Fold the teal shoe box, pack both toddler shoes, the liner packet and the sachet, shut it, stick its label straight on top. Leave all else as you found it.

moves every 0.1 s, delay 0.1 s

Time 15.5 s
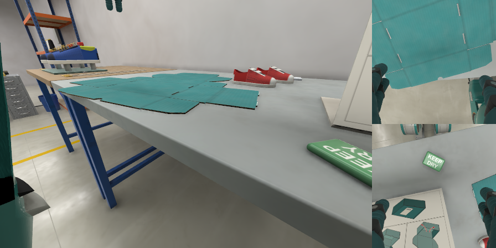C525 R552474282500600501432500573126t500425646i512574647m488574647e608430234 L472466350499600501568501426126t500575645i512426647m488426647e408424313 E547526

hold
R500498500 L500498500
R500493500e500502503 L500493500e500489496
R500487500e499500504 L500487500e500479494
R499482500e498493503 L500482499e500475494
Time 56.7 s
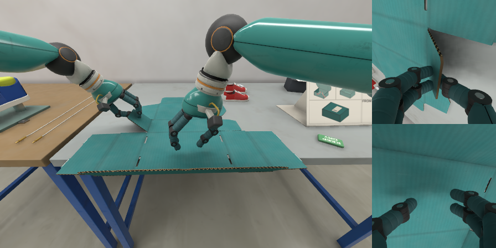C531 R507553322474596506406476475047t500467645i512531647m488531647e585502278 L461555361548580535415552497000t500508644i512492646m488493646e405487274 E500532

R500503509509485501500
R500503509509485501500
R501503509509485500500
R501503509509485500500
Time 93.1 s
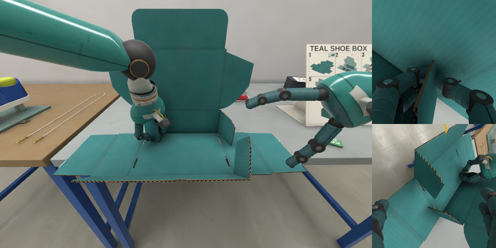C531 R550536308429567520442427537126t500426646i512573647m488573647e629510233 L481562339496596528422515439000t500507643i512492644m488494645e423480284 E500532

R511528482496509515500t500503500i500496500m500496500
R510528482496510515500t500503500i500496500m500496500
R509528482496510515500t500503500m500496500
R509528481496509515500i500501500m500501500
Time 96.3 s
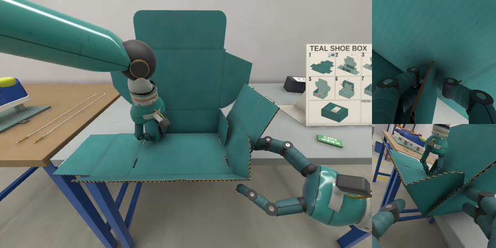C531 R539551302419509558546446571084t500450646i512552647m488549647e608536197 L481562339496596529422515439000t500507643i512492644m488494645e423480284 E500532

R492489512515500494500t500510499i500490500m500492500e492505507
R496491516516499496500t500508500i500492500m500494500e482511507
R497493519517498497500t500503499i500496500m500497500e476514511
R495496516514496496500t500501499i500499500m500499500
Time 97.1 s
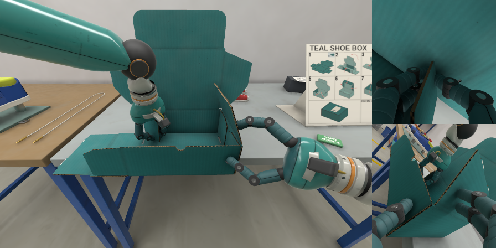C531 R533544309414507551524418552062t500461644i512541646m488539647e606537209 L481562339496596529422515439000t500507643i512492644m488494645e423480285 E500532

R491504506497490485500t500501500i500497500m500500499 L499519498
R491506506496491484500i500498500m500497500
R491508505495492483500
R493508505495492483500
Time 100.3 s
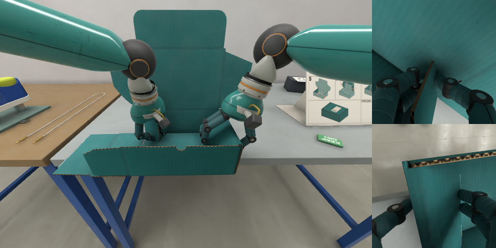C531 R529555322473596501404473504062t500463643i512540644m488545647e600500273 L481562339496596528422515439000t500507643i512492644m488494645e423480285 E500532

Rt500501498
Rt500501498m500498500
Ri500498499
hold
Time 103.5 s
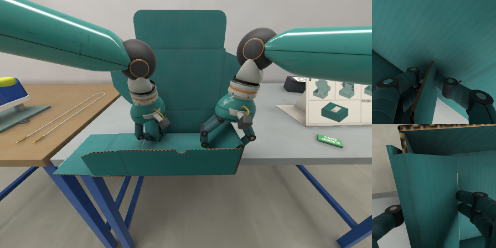C531 R529558323485599497401485503058t500465639i512537640m488543647e595499276 L481562339496596528422515439000t500507643i512492644m488494645e423480285 E500532

R502501502497499497500
R501501503497499497500
R501502503496500498500
R502502503496500498500
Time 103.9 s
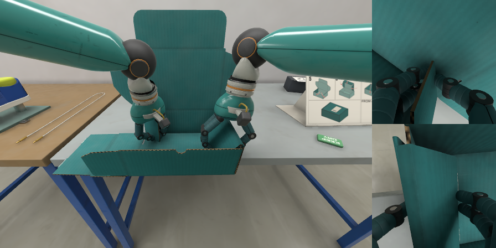C531 R530558324488599492401488502058t500465639i512537640m488543647e592497278 L481562339496596528422515439000t500507643i512492644m488494645e423480285 E500532

R502502503497499498500
R501501503497499498500
R502502503496499498500
R502502503496499498500
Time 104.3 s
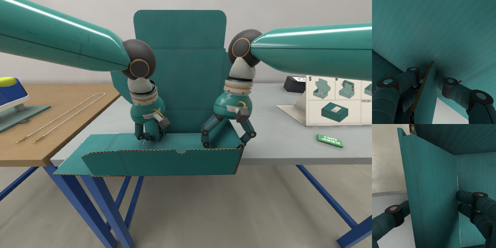C531 R531558324491599486400491502058t500465639i512537640m488543647e589497280 L481562339496596528422515439000t500507643i512492644m488494645e423480285 E500532

R501502502497499497500
R501501502497499497500
R502502503496499498500
R502502503496499498500
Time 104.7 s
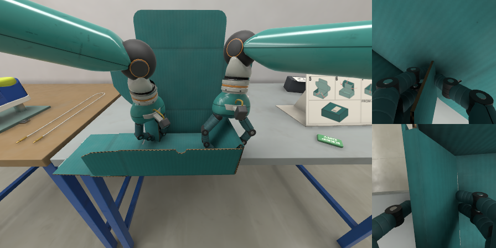C531 R531558324495598481400495500058t500465639i512537640m488543647e585495281 L481562339496596528422515439000t500507643i512492644m488494645e423480285 E500532

R501502503497500498500
R501502503497500498500
R502502502497499498500
R501501502497499498500
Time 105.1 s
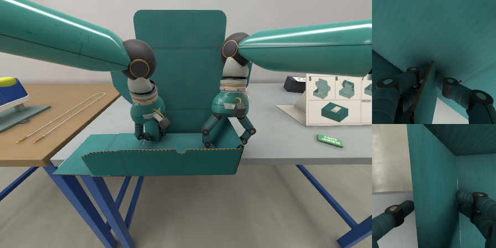C531 R532558325498597476400498500058t500465639i512537640m488543647e582495282 L481562339496596528422515439000t500507643i512492644m488494645e423480285 E500532

R501501502m500498500
R501501502499500499500t500501500
R502500502
hold
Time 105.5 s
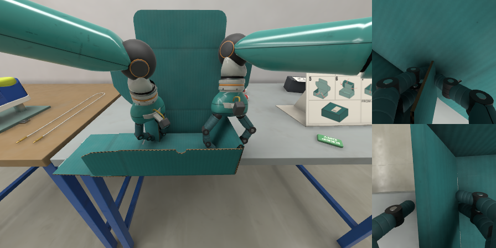C531 R533558325500596474400500499058t500465639i512537640m488543647e580494283 L481562339496596528422515439000t500507643i512492644m488494645e423480285 E500532

R501500502
hold
R501500502
R501500502
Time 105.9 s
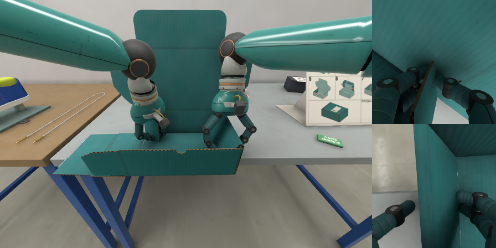C531 R533557325500596474400500499058t500465639i512537640m488543647e580494283 L481562339496596528422515439000t500507643i512492644m488494645e423480285 E500532

R501500502
R501500502
R501500502
R501500501
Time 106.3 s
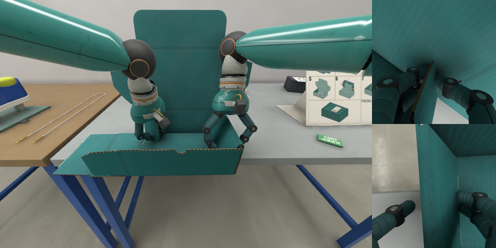C531 R533557325500596474400500499058t500465639i512537640m488543647e580493283 L481562339496596528422515439000t500507643i512492644m488494645e423480285 E500532

hold
hold
hold
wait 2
R494501502
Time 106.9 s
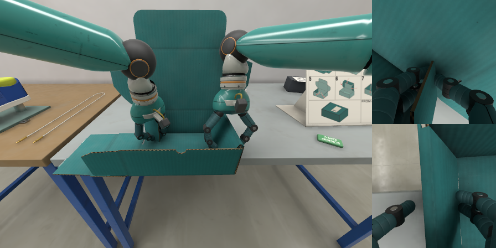C531 R533556325500596474400500499058t500465639i512537640m488543647e581493283 L481562339496596528422515439000t500507643i512492644m488494645e423480285 E500532

R489501502
R487502502
R488502501
R493502501
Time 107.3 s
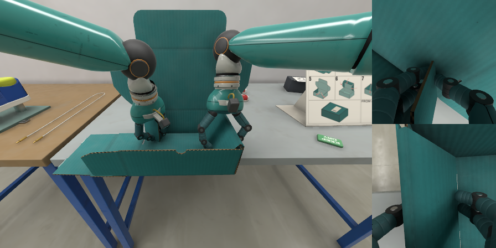C531 R529556325500596474400500499057t500465639i512536640m488542647e577493284 L481562339496596528422515439000t500507643i512492644m488494645e423480285 E500532

Ri500499499
R500502502t500502499i500498499m500498500
R501502502t500503499i500497499m500497500
R502503502t500504499m500496500
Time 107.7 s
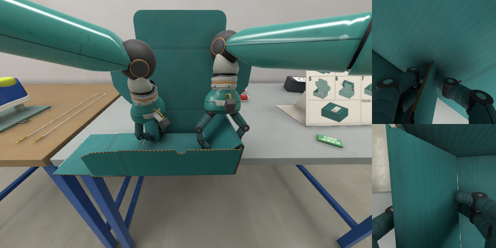C531 R528557325500596474400500499057t500465638i512536640m488542647e576493284 L481562339496596528422515439000t500507643i512492644m488494645e423480285 E500532

R503503502t500504499i500497500m500496500
Rt500504499i500497500m500495500
R502502501i500496500m500494500
R503502501t500503499i500496499m500494499
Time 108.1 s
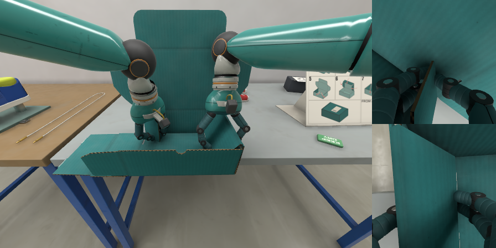C531 R529557325500596474400500499052t500468638i512534640m488540647e576494284 L481562339496596528422515439000t500507643i512492644m488494645e423480285 E500532

R503502502t500504499i500496499m500494499
R503502502t500504499m500494499
R503502502i500497499m500494499
R503502502t500503498i500497499
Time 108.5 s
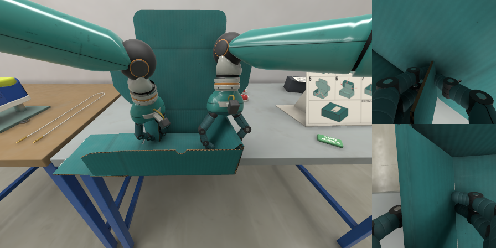C531 R530557325500596474400500499045t500472637i512530639m488537646e577494284 L481562339496596528422515439000t500507643i512492644m488494645e423480285 E500532

Rt500502499
R502502501t500498500i500501500m500499500
R503502501
R503502502t500497501
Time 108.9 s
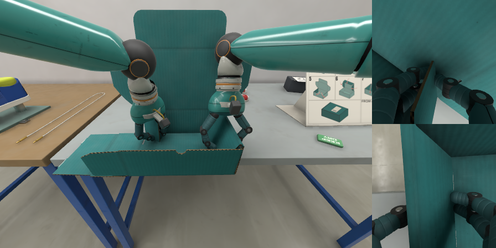C531 R531558325500596474400500499043t500473636i512530638m488536646e578494283 L481562339497596528422515439000t500507643i512492644m488494645e423480285 E500532

R502502502
R502503501
R502503501
R502502502
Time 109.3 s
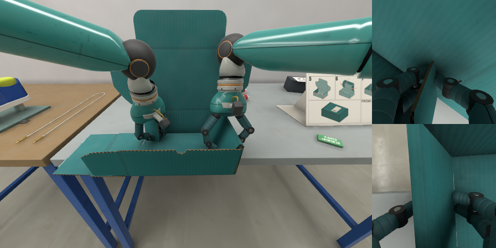C531 R532558325500596474400500499046t500471636i512531638m488537646e579494283 L481562339496596528422515439000t500507643i512492644m488494645e423480285 E500532

R502501502
hold
R501500501t500501500i500499500m500498500
Rt500502499i500498500m500497500
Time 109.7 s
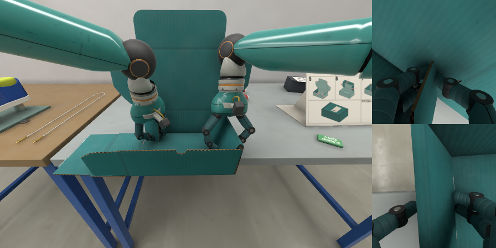C531 R532558325500596474400500499046t500471636i512531638m488537646e579494283 L481562339496596528422515439000t500507643i512492644m488494645e423480285 E500532

R501500502t500503499i500497500m500496500
R501500502
R501500502t500502499i500496499m500495499
R501500502t500502499
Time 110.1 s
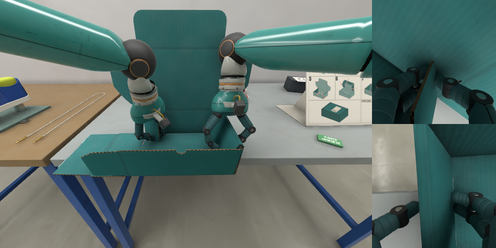C531 R533557325500596474400500499042t500474636i512530639m488535646e580494283 L481562339496596528422515439000t500507643i512492644m488494645e423480285 E500532

R501500502t500503499i500496499m500495499
R501500502
R501500502t500503499i500496499m500495499
R501500502m500495500
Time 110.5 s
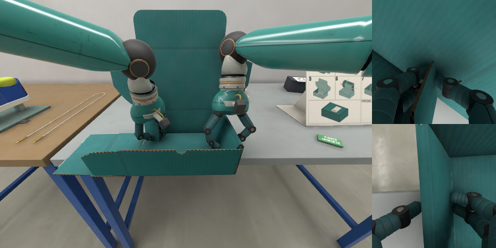C531 R533557325500596474400500499037t500476635i512528638m488533646e580494283 L481562339496596528422515439000t500507643i512492644m488494645e423480285 E500532

R501500501t500502500i500496499m500495500
Rt500502500i500496499m500495500
Rt500502499m500495499
Rt500503499i500496499m500495499
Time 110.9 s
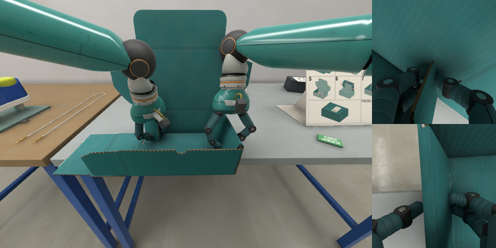C531 R533556325500596474400500499033t500479634i512526638m488530646e580494283 L481562339496596528422515439000t500507643i512492644m488494645e423480285 E500532

Rm500495499
Rt500502499i500496499m500495499
R501501502t500502499m500495499
Rm500495499
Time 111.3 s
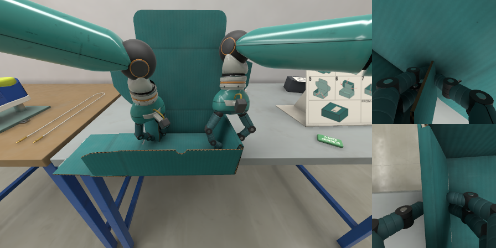C531 R533556325500596474400500499028t500481633i512524637m488528645e580494283 L481562339496596528422515439000t500507643i512492644m488494645e423480285 E500532

Ri500497499
R500500502
R500499502
R500498502i500498499
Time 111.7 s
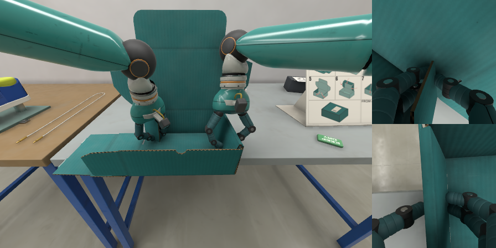C531 R533556325500596474400500499025t500483632i512523637m488526645e580493283 L481562339496596528422515439000t500507643i512492644m488494645e423480285 E500532

Rt500502494i500494489m500493491
Rt500502490m500493490
Rt500501491i500496491
Rt500499496i500500497m500498497
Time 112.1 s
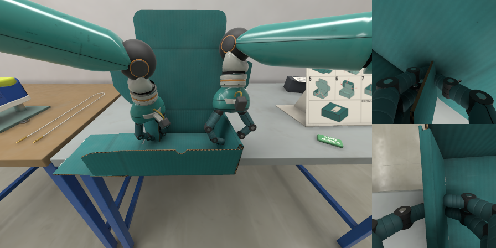C531 R533555325500596474400500499018t500485625i512518628m488521638e580493283 L481562339497596528422515439000t500507643i512492644m488494645e423480285 E500532

Rt500504498i500494498m500496488
R501501501t500517498i500481496m500483486
R501500501t500517498m500484488
R500499502i500484496m500490496
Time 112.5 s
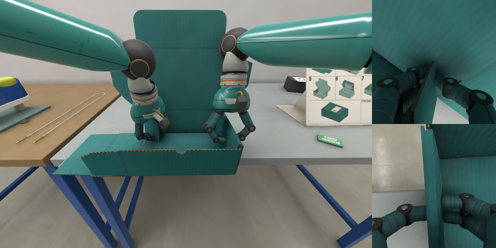C531 R534555325501596474400500499008t500489624i512514628m488515628e581493283 L481562339496596528422515439000t500507643i512492644m488494645e423480285 E500532

R498500501i500485493m500493498
Rt500512493i500484491
hold
Rm500493497
hold
Rt500512492i500484490m500494498
R498503501t500510493i500486491m500496499
R498507500t500508495i500487492m500498500
R498512500t500507496i500488493m500500501
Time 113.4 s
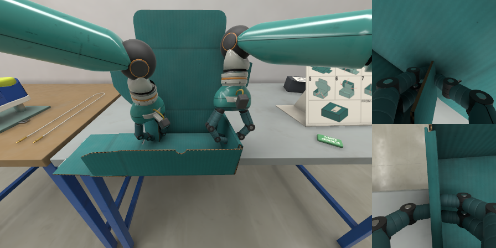C531 R534554325501596474400500499006t500491626i512514631m488514630e581493283 L481562339496596528422515439000t500507643i512492644m488494645e423480285 E500532

R498516501t500506496i500489493m500501501
R499519501t500506497i500490495m500501502
R499519500m500501501
R499515500
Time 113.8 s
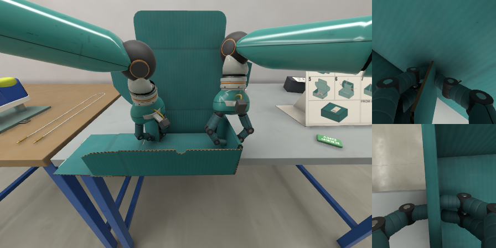C531 R534558325500596474400500499008t500490626i512513628m488515631e580494283 L481562339496596529422515439000t500507643i512492644m488493645e423481285 E500532

R499511500t500505499i500492498m500497496
Ri500492499
Ri500492498m500499498
Rt500506498m500500501
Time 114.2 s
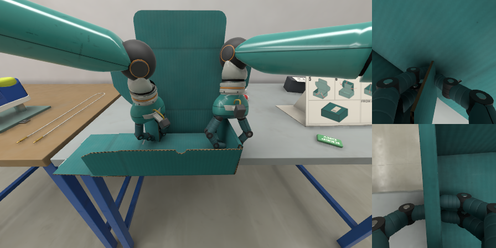C531 R533560325500596474400500499008t500489626i512513629m488514629e579495283 L481562339496596529422515439000t500507643i512492644m488493645e423481285 E500532

R500507501t500505498m500501502
R500510501m500502502
R500513501i500493498
R500514501t500503500i500494499m500499498
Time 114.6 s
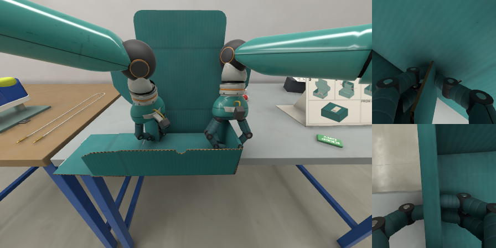C531 R534561325500596474400500499008t500489626i512513629m488516631e579495283 L481562339497596529422515439000t500507643i512492644m488493645e423481285 E500532

R499514500
R500513500
R500513500t500504499i500494498m500501501
R500513500t500503500i500495499m500499500
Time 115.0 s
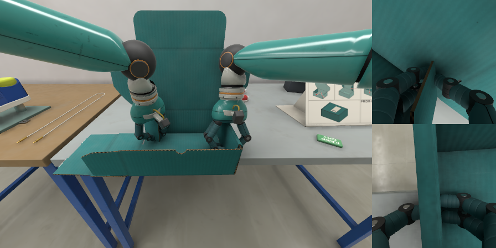C531 R533563326500597475400499499008t500489627i512513630m488515629e579496282 L481562339496596529422515439000t500507643i512492644m488493645e423481285 E500532

L499519498
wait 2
R500513499
R500514499
R500515499
hold
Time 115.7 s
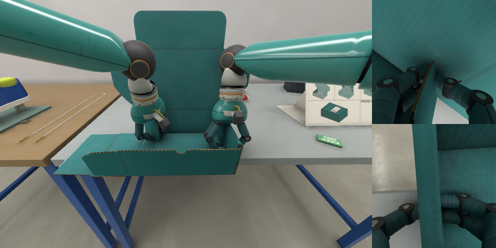C531 R533563326499597476400499499008t500489627i512513630m488515630e579497282 L481562339496596529423516439000t500507643i512492644m488493645e423481285 E500532

R500516499
hold
R500517498
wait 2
R500514498t500507497i500492497m500497498
R500511498t500512493i500488494m500492495
R500508498t500515491i500485492m500490494
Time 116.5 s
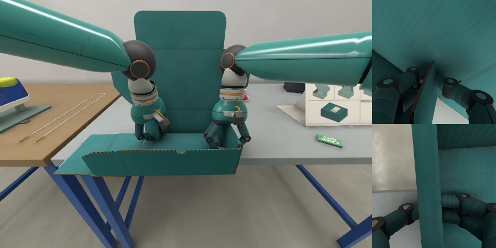C531 R533563326499597477400499499008t500489628i512513630m488515629e579497282 L481562340496596529423516439000t500507643i512492644m488493645e423481285 E500532

R500506498
Rt500515490i500484492m500490495 L498518498
hold
R499508499i500485492
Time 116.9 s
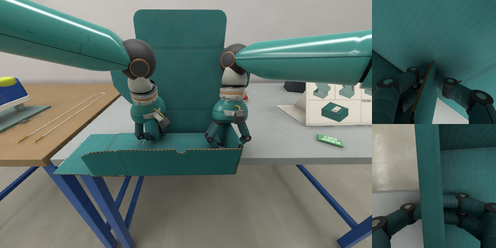C531 R534563326500597476400500499004t500491628i512512630m488512628e580497282 L481561339496596529422515439000t500507643i512492644m488493645e423480285 E500532

R499509499
R499511498
R499513498 L499519498
R499514498
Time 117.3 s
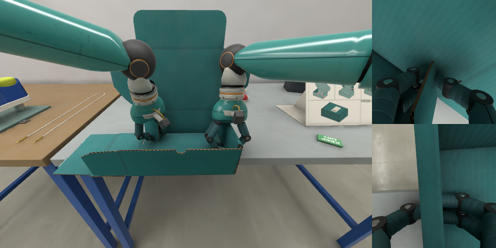C531 R534563326500597476400500499004t500491628i512512630m488512628e579497282 L481562339496596529422515439000t500507643i512492644m488493645e423480285 E500532

R499516498 L498520498
hold
hold
hold
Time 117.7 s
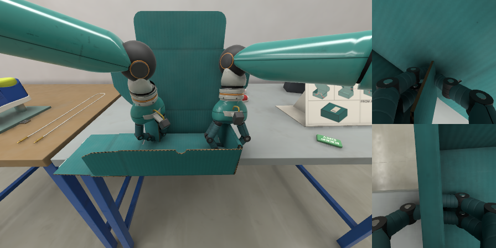C531 R534564326500597476400500499005t500491628i512512630m488512628e579497282 L481562339497596529422516439000t500507643i512492644m488493645e423481285 E500532

R499517498t500512493i500487494m500493497
Rt500511494i500488495m500494498
Rt500510495i500489495m500495498 L499520498
R499518498t500509495i500490495m500496498
Rt500508496i500491496m500497499
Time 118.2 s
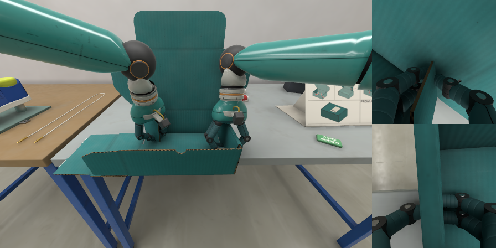C531 R534564326500597476400500499005t500490628i512512630m488512628e579497282 L481562340497596529423516439000t500507643i512492644m488493645e423481285 E500532

hold
Rt500507496
Rm500498499 L499519498
Rt500507497i500492497
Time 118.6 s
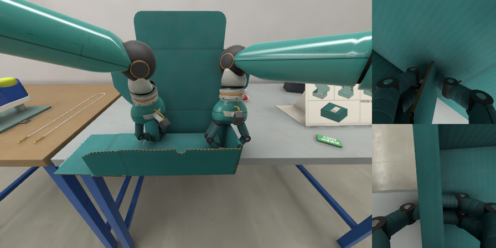C531 R534564326500597477400499499005t500490628i512511630m488512628e579497282 L481562340496596529423516439000t500507643i512492644m488493645e423481285 E500532

hold
Rt500506497i500493497
R500518498t500505498i500494498m500499500
Rt500504499i500495498m500500501
Rm500501500
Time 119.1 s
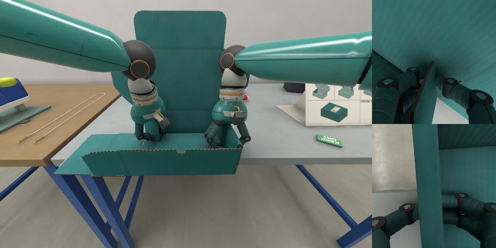C531 R533564326500597477400499499005t500490627i512511630m488512628e579497282 L481562340496596529423516439000t500507643i512492644m488493645e423481285 E500532

R500519498t500503500m500501501
Ri500496499
hold
Rm500501500
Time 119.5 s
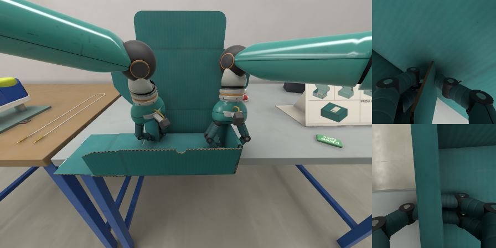C531 R533564326499597477400499499006t500489628i512511630m488513629e579497282 L481562340496596529423516439000t500507643i512492644m488493645e423481285 E500532

Rt500503499
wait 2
Rt500502499i500498499
Rt500501500i500499500
Rt500499500i500501500m500501500
Rt500497500i500503500m500503500
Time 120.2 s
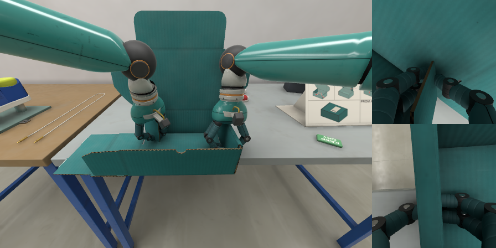C531 R533564326499597478400499499007t500489628i512512631m488514629e580497282 L481562340496596529423516439000t500507643i512492644m488493645e423481285 E500532

Rt500496500i500504500m500504500
Rt500493501i500508500m500507501
Rt500491501i500508500
Rt500493501i500506500m500503501
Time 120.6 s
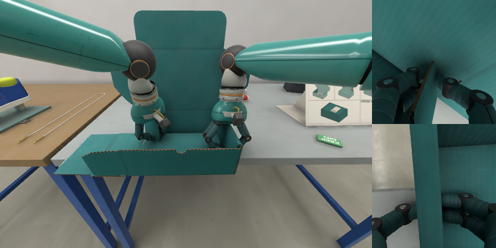C531 R533564327499598478400499499018t500483629i512517631m488519630e580497282 L481562339496596529423516439000t500507643i512492644m488493645e423481285 E500532

hold
hold
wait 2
R502518496494500497500
R504518496494500494500
